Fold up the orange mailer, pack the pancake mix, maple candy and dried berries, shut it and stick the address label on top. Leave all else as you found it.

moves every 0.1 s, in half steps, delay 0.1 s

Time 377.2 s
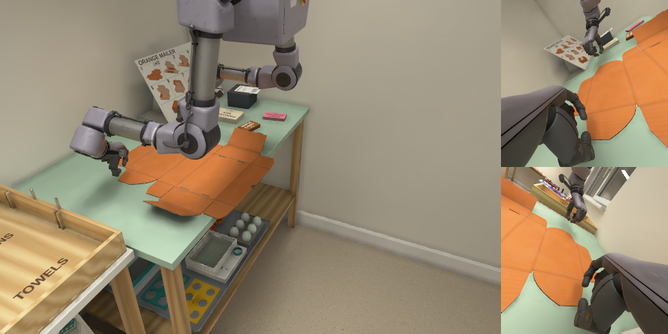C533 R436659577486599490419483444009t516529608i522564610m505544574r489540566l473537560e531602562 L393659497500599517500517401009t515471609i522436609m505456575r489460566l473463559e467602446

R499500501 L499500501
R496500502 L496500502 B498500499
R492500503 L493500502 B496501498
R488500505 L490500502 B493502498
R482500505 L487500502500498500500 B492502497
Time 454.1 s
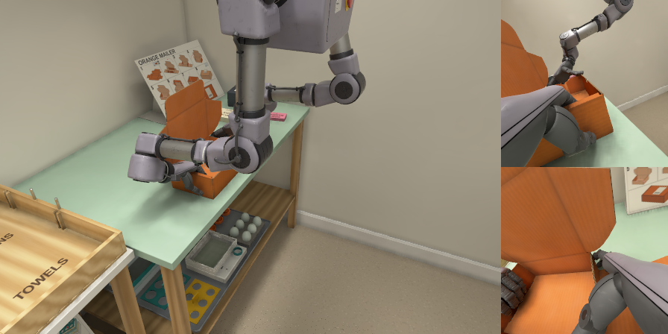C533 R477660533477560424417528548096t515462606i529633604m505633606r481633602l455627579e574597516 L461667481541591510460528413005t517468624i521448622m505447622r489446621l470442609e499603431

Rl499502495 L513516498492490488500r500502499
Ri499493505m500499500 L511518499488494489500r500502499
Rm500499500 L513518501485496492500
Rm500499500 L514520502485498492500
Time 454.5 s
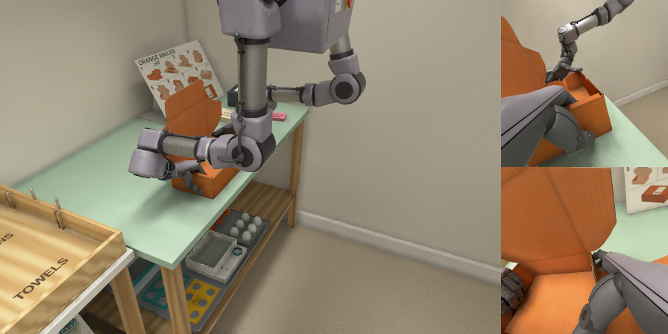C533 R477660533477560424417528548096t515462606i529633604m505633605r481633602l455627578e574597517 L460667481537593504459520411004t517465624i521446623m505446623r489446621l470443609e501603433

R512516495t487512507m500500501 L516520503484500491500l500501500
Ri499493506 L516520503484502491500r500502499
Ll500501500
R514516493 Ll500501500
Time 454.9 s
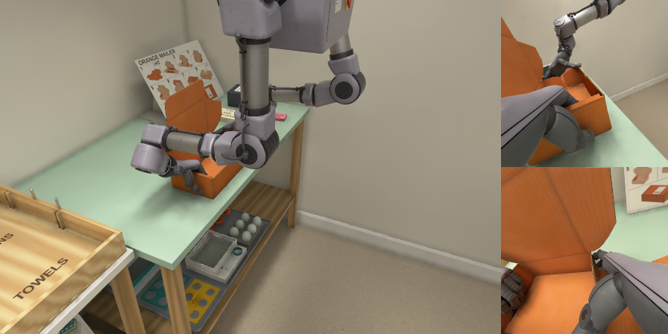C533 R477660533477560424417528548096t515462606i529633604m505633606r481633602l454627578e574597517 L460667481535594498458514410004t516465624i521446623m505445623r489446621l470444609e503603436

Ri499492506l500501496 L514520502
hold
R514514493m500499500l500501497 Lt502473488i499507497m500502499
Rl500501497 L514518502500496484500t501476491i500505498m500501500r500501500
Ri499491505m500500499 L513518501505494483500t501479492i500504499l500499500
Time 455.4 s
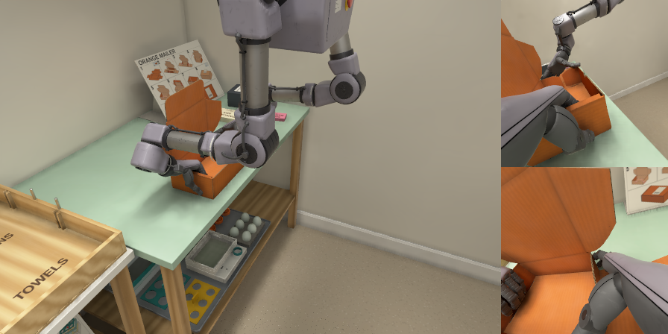C533 R477660533477560424417528548096t515462606i529633604m505633606r481633602l455627578e574597517 L460667481535594499458515411004t516465624i521446623m505445623r489446621l470445609e503603436

Rl500500499 L514518499507494480500t501480492i500503499m500500501
L513522498507492480500t501480493i500502499m500499500
Rl500500499 L511526496507490480500t501480493
R514516493 L512528495506488481500t501480493
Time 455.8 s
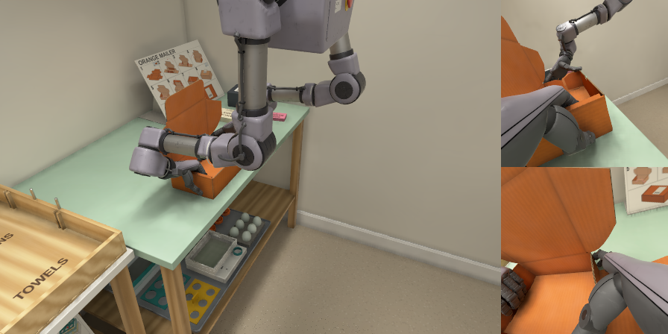C533 R477660533477560424417528548096t515462606i529632604m505633605r481633602l455626580e574597517 L460667481538592505459522412007t517468624i521446623m505445623r489447621l470444609e501603433

Rl500500498 L512530495504490480500r500499500
L514532496503490479500t500481494i500502500
Rl500501498
Rl500501497 Lt499481494i500501500
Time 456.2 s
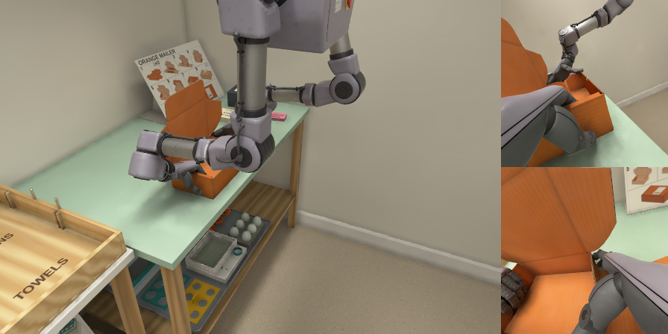C533 R477660533477560424417528548096t516462606i529632604m505633605r481633602l455626581e574597516 L460667481538592509460525412007t518468624i521446623m505445623r489446621l470442609e500603432

Ri499492506l500501496
R514514493
Rl500502496
Rl500502496
Rl499502495 Lt499478492i500503498r500501500
Lt500470488i499507497m500503499
Lt501469487i499508497r500502499
Rl499502495 L515530495497492479500
L515530495496492480500r500501500
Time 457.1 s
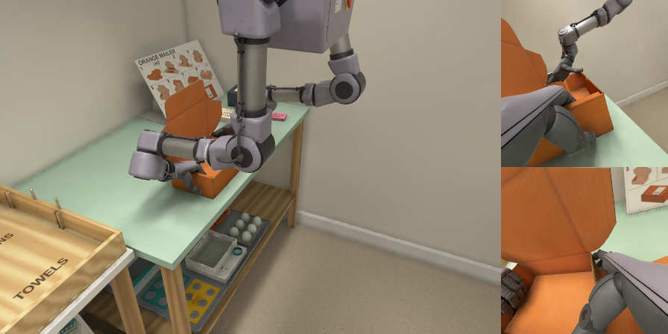C533 R477660533477560424417528548096t515462606i529632604m505633605r481633602l455627579e574597517 L460667481538592508459525412005t518467624i521447623m505446622r489447620l470442609e500603432

L515530498492492482500r500501500
L517530499488494484500
L518528500485496487500r500501500l500502500
Rt487513507 L518528500482498487500
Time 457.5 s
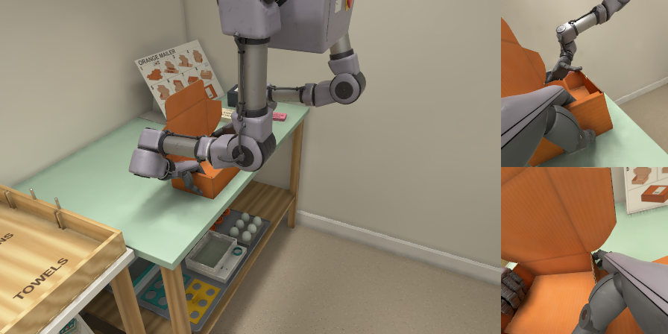C533 R477660533477560424417528548096t515462606i529632604m505633605r481633602l455627578e574597517 L460667481536593505458521411004t519465624i521445623m505445623r489446621l470443609e502603434

L519528503482500487500
L520528504481502488500i499509496r500501499
L519528503481502488500
L519526503484502488500
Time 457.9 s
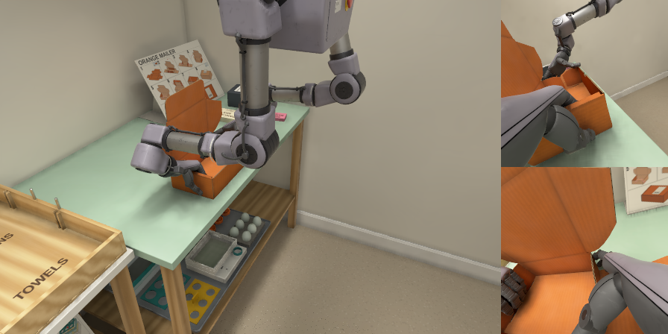C533 R477660533477560424417528548096t515462606i529632604m505633605r481633602l455627578e574597517 L460668481533595497456512411004t518464624i521446623m505445623r489446621l470444609e503603438

Lr500502499
hold
Rl500501497
Rl500501497
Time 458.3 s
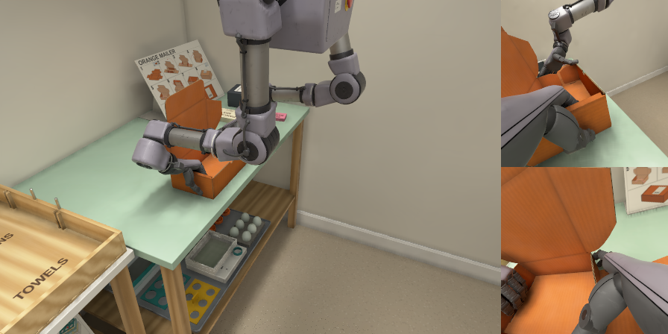C533 R477660533477560424417528548096t515462606i529632604m505634605r481633602l455627578e574597517 L460668481532594492455508411004t518464624i521446623m505445623r489446621l470444609e503603440

Lt500474488i499507497
L517526499496496483500t500476490i500506497m500501499r500501500
L515526498497494482500t500478491i500505498m500501500
L514528496496494480500t500479492i500504499
L512530495496494478500t499480493i500503499m500500501l500499500
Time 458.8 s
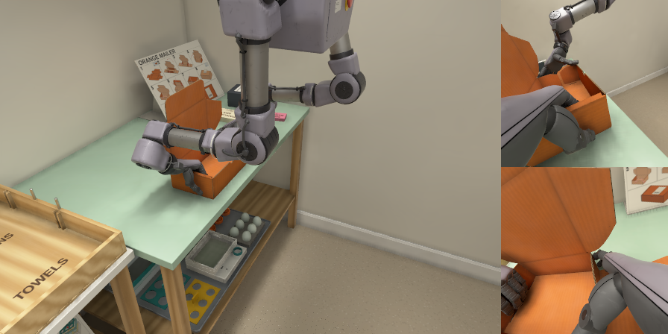C533 R477660533477560424417528548096t515462606i529632604m505633605r481633602l455627579e574597517 L460668481534594493455509411004t518465624i521445623m505445623r489446621l470444609e503603440

L512532495494494476500t499481493
Lt499481493
Lm500500499
L511532494494492476500t499482493i500502499l500501500
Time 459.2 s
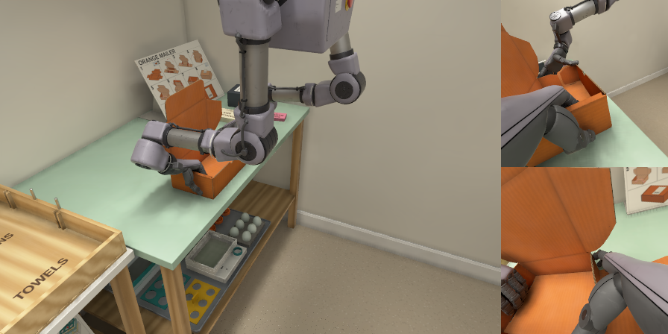C533 R477660533477560424417528548096t515462606i529632604m505633605r481633602l455627579e574597517 L460668481534594493455510411005t518465624i521445623m505445624r489446621l470443609e502603440

hold
Lt499482494
hold
Ll500499500
Lt499479492i500504499m500501500
Rl500501497 L511526494496492480500t500472488i499508497m500503499
Ri499491506l500501497 L510520495499492483500t501471487r500502499l500501500
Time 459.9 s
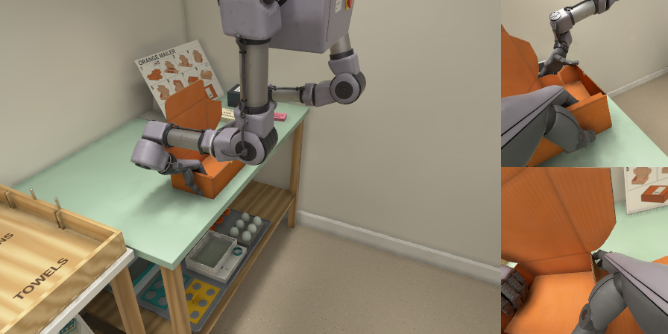C533 R477660533477560424417528548096t515462606i529632604m505633605r481633602l455627578e574597517 L460668481534594493455510411005t518465624i521445623m505445623r489446621l470443609e503603440

Rl500501497 L505514497500492484500
Rl500501496 L504508498502494489500i499508497
L503504497504492490500
L501500499505492491500i499509496l500499500
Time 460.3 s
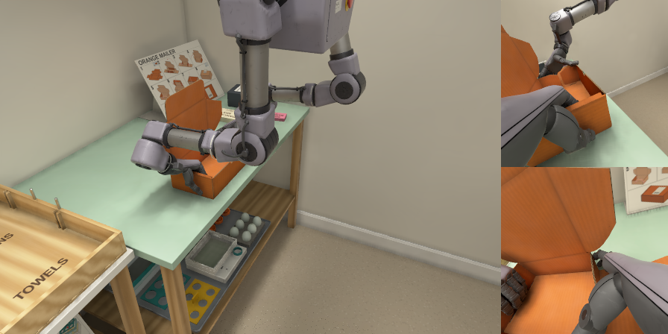C533 R477660533477560424417528548096t515462606i529632604m505633605r481633602l455627579e574597517 L460667481533594494455510411004t518464624i521445623m505445623r489446621l470444609e503603439

L501500499508492491500
L501500499509492490500m500503498
L501500499506492490500
R512516492 Ll500501500
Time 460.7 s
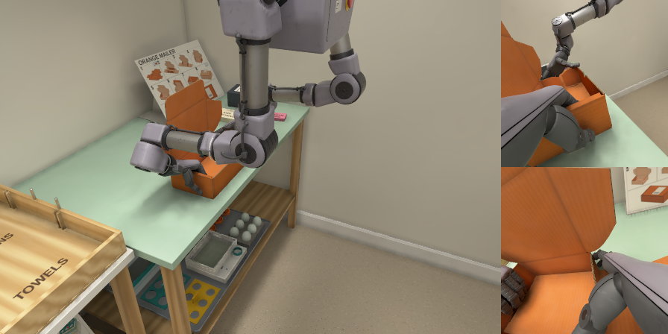C533 R477660533477560424417528548096t515462606i529632604m505633605r481633602l455627579e574597516 L460667481535594499456515411004t517465624i521445623m505445623r489446621l470444609e502603436

hold
R511518494 Lm500502499
hold
Ll500499500
R512516492 L500502497504492493500t502474488i499507497
L500502497509490490500t502478491i500505498m500501500r500501500
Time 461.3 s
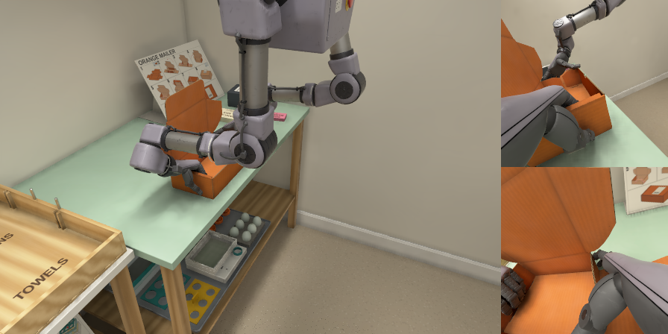C533 R477660533477560424417528548096t516462606i529632604m505633605r481633602l455627579e574597517 L460667481535594499457516411004t517465624i521445623m505445623r489446621l470444609e501603436

L500502494516486482500t501480492i500503498m500499500
L501504493520484478500t501482493i500502499
L501508493520484475500t501483494i500501499m500499500r500499500
L502514489513486477500t502482494i500499501r500499500
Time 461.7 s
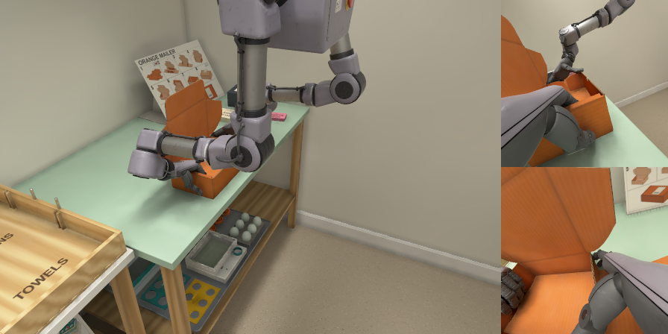C533 R477660533477560424417528548096t516462606i529632604m505633605r481633602l455627579e574597516 L460666481542590510461527412009t517469625i521446623m505444623r489447621l470442610e498603431

L503522484504486480500t500481495i500499501
L506528484499486483500r500501500
Ri499491506 L508532485495488485500t500481495
L509532487t500482495m500499501
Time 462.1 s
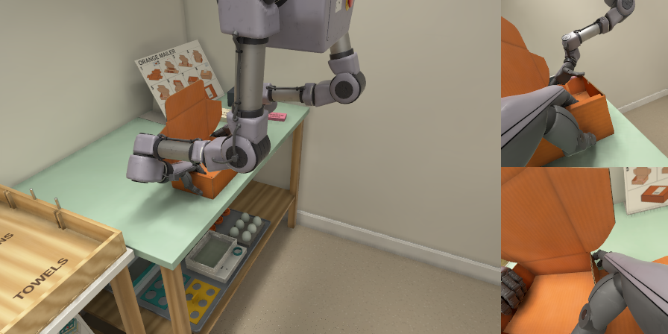C533 R477660533477560424417528548096t516462606i529632604m505633605r481633602l455627578e574597516 L460666481543590510460529413010t517469625i521445623m505444623r489446621l469441610e498603431

Lt500484495r500499500
Rl500501497 L511530488499486477500
R514514493l500501497
Rl500501497 Lt499481494i500501499m500501499r500501500
L512530487497486476500t500472489i500506497m500503498r500502499l500503499
